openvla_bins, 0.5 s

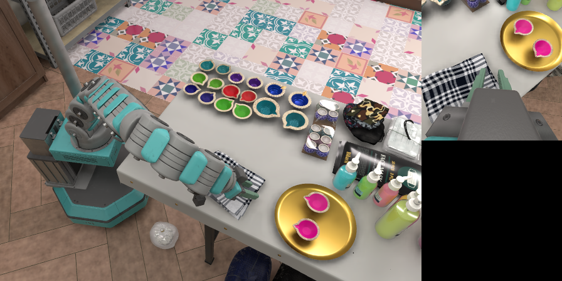R 111 136 899, 55 29 78, 38 75 -55, 28. Camera 856, 0 -59 -80

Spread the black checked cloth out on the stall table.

130 138 156 125 123 131 89
